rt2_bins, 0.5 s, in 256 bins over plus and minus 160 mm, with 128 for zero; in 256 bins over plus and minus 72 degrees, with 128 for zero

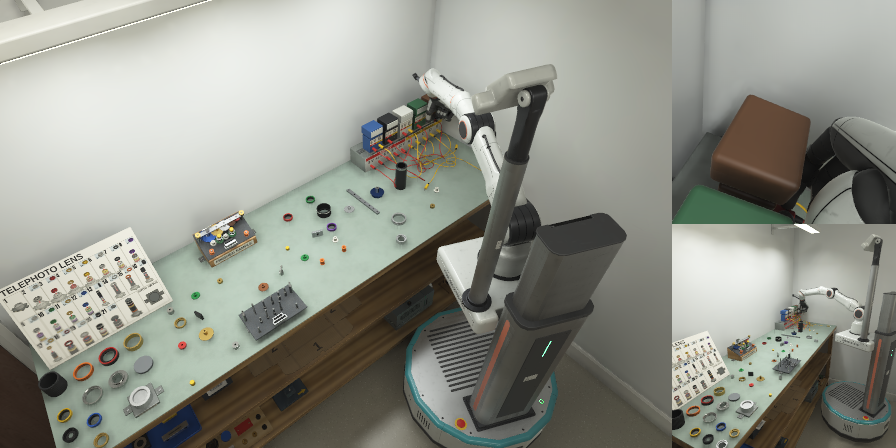R 898 -91 929, 16 19 -97, 27 -95 -14, 0, tips 24 54 154, 26 78 157, 9 64 89, -14 61 80, -31 60 73. Base. Camera -741 688 2110, 69 -11 -72, -23 -97 -7

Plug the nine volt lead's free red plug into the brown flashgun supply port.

0 133 131 128 129 126 127 255 128 128 128 128 128 128 128 128 128 128 128 128 128 128 128 128 128 128
